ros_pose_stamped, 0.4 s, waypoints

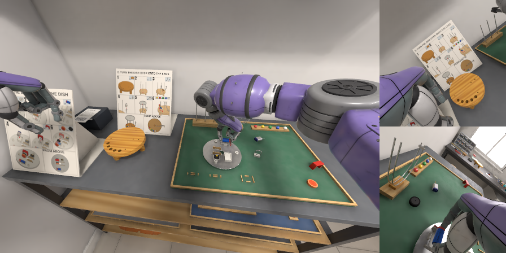R 568 -158 49, -2 3 -100, -17 -99 -2, 17, tips 15 24 124, 15 67 125, 6 45 62, -10 43 56. L 421 332 250, 0 0 -100, -99 15 0, 16, tips 15 -25 124, 15 -69 126, 7 -44 74, -10 -40 66. Base. Head 0 39. Camera 186 0 427, 78 0 -63, 0 -100 0
right_pose: {position: {x: 0.5684, y: -0.1578, z: 0.0492}, orientation: {x: -0.996, y: 0.085, z: 0.013, w: 0.012}}
right_gripper: {position: 0.0172}
right_thumb: {thumb_x: 0.0149, thumb_y: 0.0241, thumb_z: 0.1241}
right_index: {index_x: 0.0147, index_y: 0.0674, index_z: 0.1249}
right_middle: {middle_x: 0.0065, middle_y: 0.0452, middle_z: 0.0624}
right_ring: {ring_x: -0.0099, ring_y: 0.0427, ring_z: 0.0555}
left_pose: {position: {x: 0.4213, y: 0.3320, z: 0.2497}, orientation: {x: -0.652, y: 0.758, z: -0.001, w: 0.003}}
left_gripper: {position: 0.0165}
left_thumb: {thumb_x: 0.0150, thumb_y: -0.0246, thumb_z: 0.1244}
left_index: {index_x: 0.0151, index_y: -0.0686, index_z: 0.1256}
left_middle: {middle_x: 0.0067, middle_y: -0.0436, middle_z: 0.0736}
left_ring: {ring_x: -0.0099, ring_y: -0.0401, ring_z: 0.0661}
base: {forward: 0.0000, left: 0.0000, turn_left: 0.000}
head: {pan: -0.001, tilt: 0.681}

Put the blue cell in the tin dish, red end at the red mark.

right_pose: {position: {x: 0.5677, y: -0.1582, z: 0.0393}, orientation: {x: -0.996, y: 0.085, z: 0.013, w: 0.012}}
right_gripper: {position: 0.0021}
right_thumb: {thumb_x: 0.0154, thumb_y: 0.0354, thumb_z: 0.1218}
right_index: {index_x: 0.0164, index_y: 0.0563, index_z: 0.1222}
right_middle: {middle_x: 0.0065, middle_y: 0.0444, middle_z: 0.0630}
right_ring: {ring_x: -0.0099, ring_y: 0.0424, ring_z: 0.0558}
left_pose: {position: {x: 0.4213, y: 0.3321, z: 0.2500}, orientation: {x: -0.652, y: 0.758, z: -0.001, w: 0.003}}
left_thumb: {thumb_x: 0.0152, thumb_y: -0.0247, thumb_z: 0.1246}
left_index: {index_x: 0.0151, index_y: -0.0684, index_z: 0.1256}
left_middle: {middle_x: 0.0066, middle_y: -0.0436, middle_z: 0.0733}
left_ring: {ring_x: -0.0099, ring_y: -0.0401, ring_z: 0.0662}
base: {forward: 0.0000, left: -0.0001, turn_left: 0.000}
head: {pan: 0.001, tilt: 0.681}
